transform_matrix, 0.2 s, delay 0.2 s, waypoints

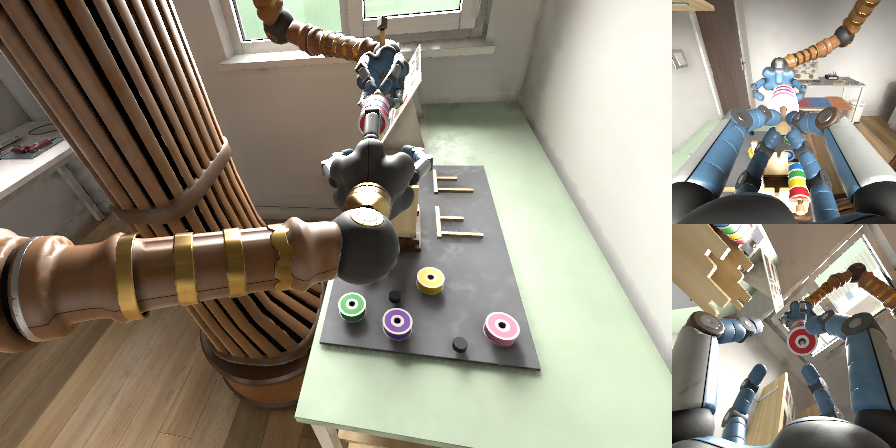R 445 -173 305, 2 99 -17, -3 17 98, 84, tips 0 -51 179, 52 -1 179, 0 52 179, -51 0 178. L 440 34 336, -5 -100 0, -71 3 71, 16, tips 0 17 179, 19 0 179, 0 -18 179, -17 0 179. Base. Camera 470 -690 602, -17 73 -66, 99 13 -11
right matrix: -0.999 -0.034 0.025 0.445 0.018 0.171 0.985 -0.173 -0.038 0.985 -0.171 0.305; gripper: 0.084; thumb: 0.000 -0.051 0.179; index: 0.052 -0.001 0.179; middle: 0.000 0.052 0.179; ring: -0.051 0.000 0.178
left matrix: 0.705 -0.707 -0.053 0.440 -0.041 0.035 -0.999 0.034 0.708 0.706 -0.004 0.336; gripper: 0.016; thumb: 0.000 0.017 0.179; index: 0.019 0.000 0.179; middle: 0.000 -0.018 0.179; ring: -0.017 0.000 0.179
base: 0.000 0.000 0.000

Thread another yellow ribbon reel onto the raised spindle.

right matrix: -0.997 -0.078 -0.010 0.461 -0.037 0.357 0.933 -0.180 -0.069 0.931 -0.359 0.279; gripper: 0.083; thumb: 0.000 -0.052 0.178; index: 0.052 -0.001 0.178; ring: -0.052 0.000 0.178
left matrix: 0.702 -0.711 -0.053 0.441 -0.035 0.039 -0.999 0.035 0.712 0.702 0.002 0.336; gripper: 0.001; thumb: 0.002 0.002 0.170; index: 0.007 -0.001 0.173; middle: 0.000 0.005 0.164; ring: -0.005 0.000 0.173
base: 0.000 -0.001 0.000
